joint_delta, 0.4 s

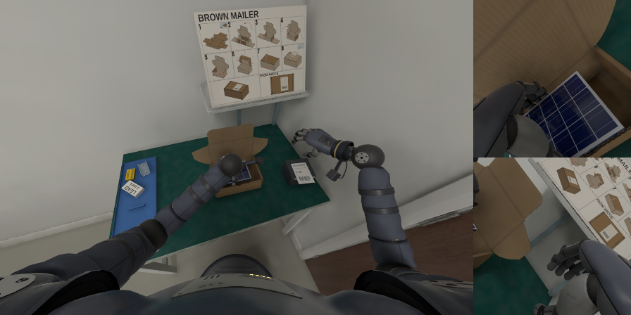R joints 6 30 6 114 61 -60 -38, 544 -256 996, 46 16 -87, 63 63 45, 50, tips 15 14 125, 21 79 126, 4 79 125, -12 80 122, -28 82 109. L joints 26 6 -48 99 -6 -94 57, 504 22 867, -6 0 -100, -98 -19 6, 96, tips 15 7 125, 20 -106 121, 4 -104 125, -12 -104 122, -28 -102 103. Torso joints 764. Base. Head 0 52. Camera 125 0 1468, 62 0 -79, 0 -100 0

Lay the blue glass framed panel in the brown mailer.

R499500500501500500501499t500500500i500500500r500500500 L518460493440466522532486t497476503i500504501m501515501r501509502l500500500 B500500500 E500499
